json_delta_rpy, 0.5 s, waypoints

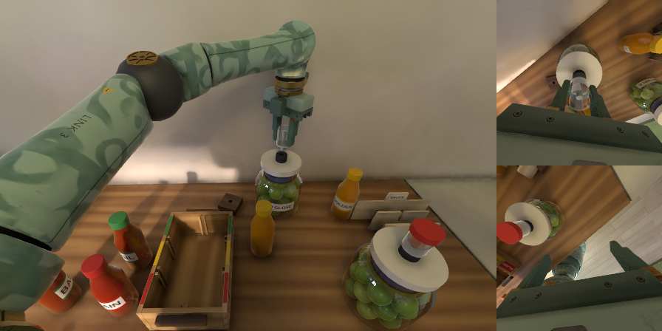R 425 -234 278, 0 0 -100, 0 -100 0, 110. L 641 196 243, 0 0 -100, -30 -96 0, 35. Base. Head 29 37. Camera 168 41 525, 70 38 -60, 48 -88 0

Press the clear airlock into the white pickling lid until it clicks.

{"right": {"position": {"x": -0.2, "y": 0.2, "z": 0.3}}, "left": {"position": {"x": -0.6, "y": 0.1, "z": -7.4}, "grip": 0.00}, "base": {"forward": 0.1, "left": 0.0, "turn_left": 0.0}}
